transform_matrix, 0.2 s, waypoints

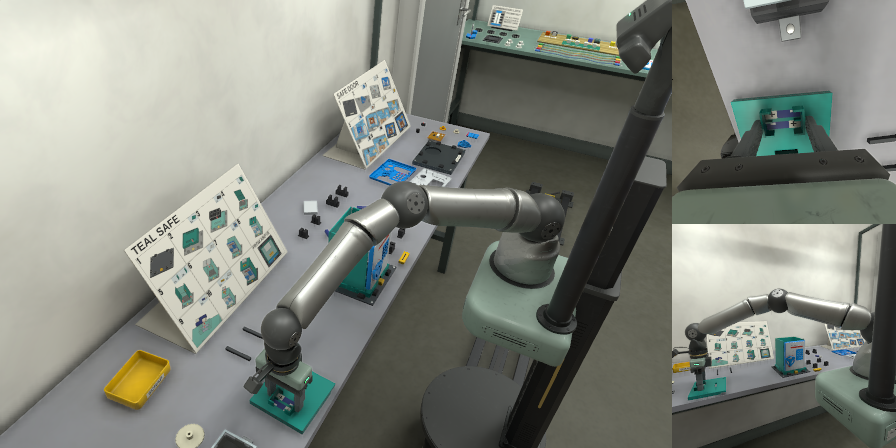R 410 578 28, 0 0 -100, 100 -6 0, 61. Camera 50 1105 989, 35 -71 -61, -89 -46 3
matrix: 0.064 0.998 0.001 0.410 0.998 -0.064 -0.004 0.578 -0.004 0.001 -1.000 0.028; gripper: 0.061

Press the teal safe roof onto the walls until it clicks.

matrix: 0.054 0.999 0.002 0.410 0.999 -0.054 -0.001 0.578 -0.001 0.002 -1.000 0.028; gripper: 0.047
